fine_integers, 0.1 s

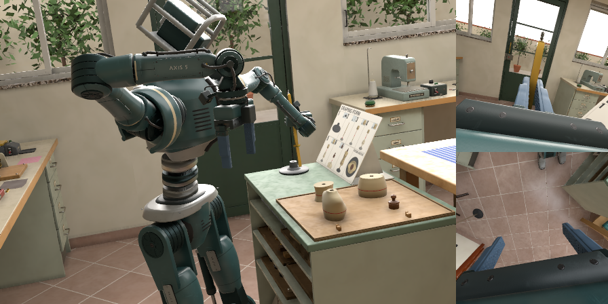R 392 -345 416, 0 0 -100, 0 100 0, 110. L 43 836 289, -61 77 20, 78 62 -1, 11. Base. Camera 951 -1380 714, -48 85 -24, 88 47 -11
39162,-34453,41634,6,31410,-6,11000,4294,83573,28855,-6166,-12707,-7432,1146,0,0,0

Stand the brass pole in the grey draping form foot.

39156,-34482,41593,7,31412,1,11000,3468,84758,30966,-5411,-11202,-7671,3,-18,5,2
